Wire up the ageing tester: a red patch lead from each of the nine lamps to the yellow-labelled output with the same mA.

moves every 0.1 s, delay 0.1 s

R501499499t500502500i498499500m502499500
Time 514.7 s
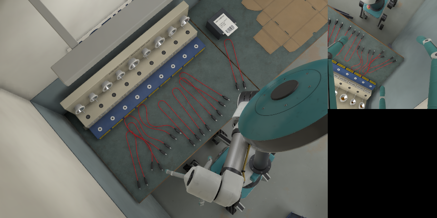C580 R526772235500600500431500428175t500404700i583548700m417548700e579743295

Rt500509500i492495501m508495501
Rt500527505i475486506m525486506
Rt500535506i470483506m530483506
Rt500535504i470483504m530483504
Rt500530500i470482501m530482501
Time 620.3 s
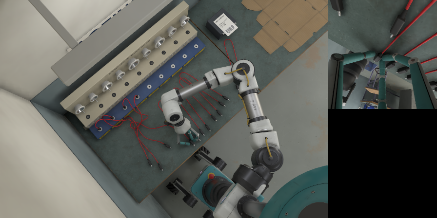C580 R537878277537585463571500571013t500474700i503503699m493504700e588806344

Rt500504501
Rt500506500
Rt500507499
Rt500507499
Rt500502500i500499500
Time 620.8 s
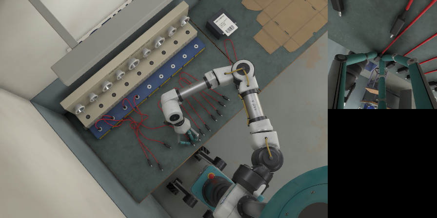C580 R537878277537585463571500571009t500479700i503503699m493503701e588806344

R501496498502500501500t500518494i480487490m524487488
R501486498504500504500t500534485i461476474m544476472
R497477507508498508500t500546477i447469458m556469456
R489471523512494513500t500537483i454473467m548473465
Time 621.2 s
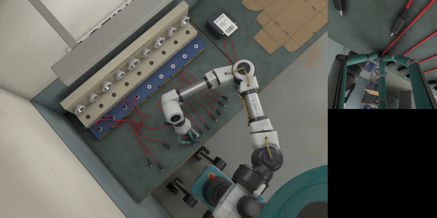C580 R536876277534588466570500571004t500484697i501503699m495503700e589804344

R480471540515491517500t500529488i462476474m542476472
R473472554517488521500m542476473e520469503
R470472562519487524500
R469472565519486526500
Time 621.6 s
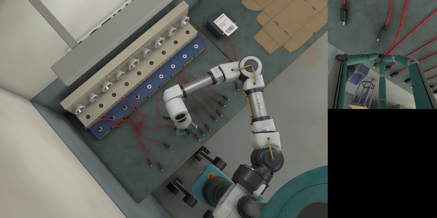C580 R528867295517598486561501579004t500484697i501504699m495503700e594794345

R469474564518486527500
R469477562517486528500
R469480559516486528500t500531487i460474472m544474470
R469483555516486529500t500529488i462475474m542476472e549501498
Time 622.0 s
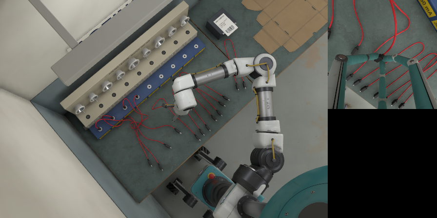C580 R516860317487599506548501588004t500484697i501504699m495503700e608791345

R469486552514485530500
R469489549513485531500
R469491548511486531500t500533486i458473470m547473468
R468494547510487532500t500537483i453470464m551471462
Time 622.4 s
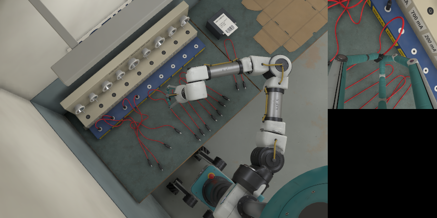C580 R504856335453587515532501595004t500484697i501503699m495503700e624793344

R464499541509489532500t500541480i449468459m555468457
R460507532509493531500
R460513520507496528500
R464515510505498522500m556469456
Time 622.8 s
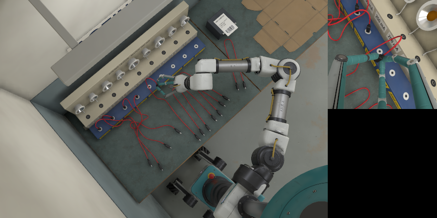C580 R489856348426565518523500597004t500485697i500504698m494502700e631800342

R474512503503499516500
R486507500t500538482i454469463m553470460
Rt500531487i461473472m546475469
R499500498t500528489i464475475m543476472
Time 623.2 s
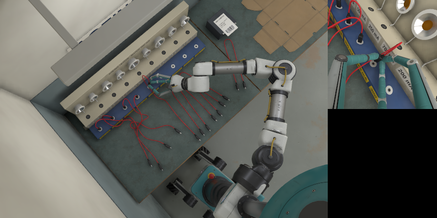C580 R483858350418553518522500598004t500484697i500504698m494502700e630804342

hold
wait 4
R500499497
hold
hold
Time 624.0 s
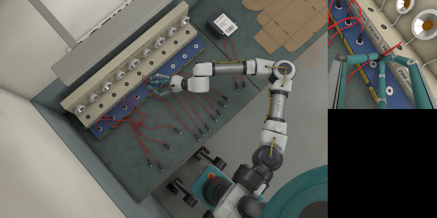C580 R482859349417553519522500598004t500484697i500504699m494502700e630804342

hold
R500499498502500500500
R500500497504500500500
R500501497505500499500e499497501
R500501497506500499500
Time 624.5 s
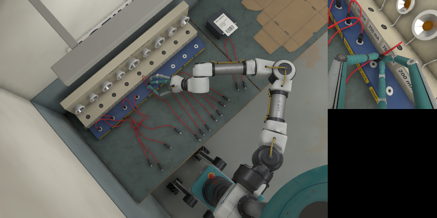C580 R482859349417553520522498598004t500484697i500504699m494502700e630804342

R500501497506500498500
R499501497506500498500
R500501497506500499500
R500500497506500499500
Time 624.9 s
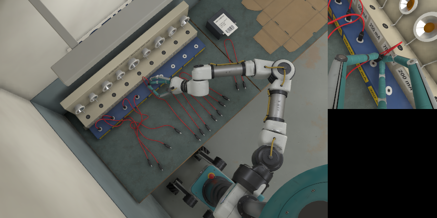C580 R482859349418553523522491597004t500484697i500504699m494502700e628803342

R500501497506500499500
R500501497506500499500
R499501497506500499500
R500500497505501499500
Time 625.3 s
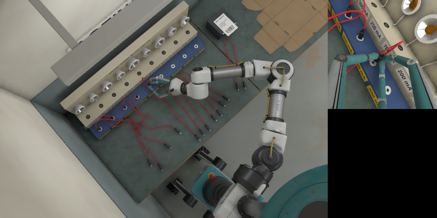C580 R482860349419552526521484596004t500484697i500504699m494502700e627804343

R500501497504501499500
R500502497
R500504498
R500505499
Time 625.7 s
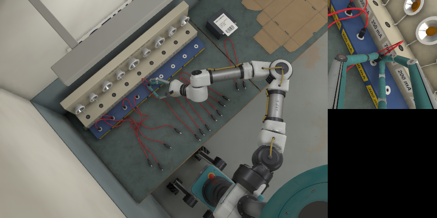C580 R482861348420552529522480596004t500484697i500504699m494502700e627805343

R500506499
R500507499
R501508499
R501510499t500533486i458473470m547473467
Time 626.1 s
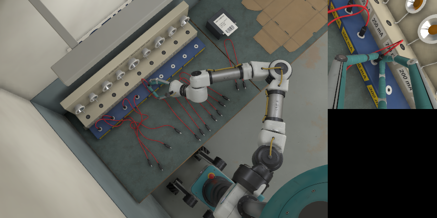C580 R482863349420552529522480595004t500484697i501504699m495503700e626806343

Rt500537483i454470464m551471462
R501507499500500499500t500541480i450468459m555468456
hold
Rt500540481
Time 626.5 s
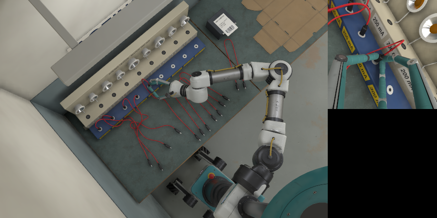C580 R482863349419551529522480595004t500485696i500504698m495503700e627806343

R500506499
hold
R500507499500500498500
R499507499501500497500
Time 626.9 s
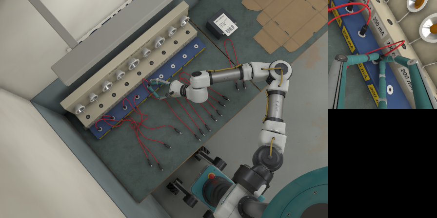C580 R482863349419551529522480595004t500485696i500505698m495503700e626806343

R499509499501500496500
R499511499
R500513499
R500511500
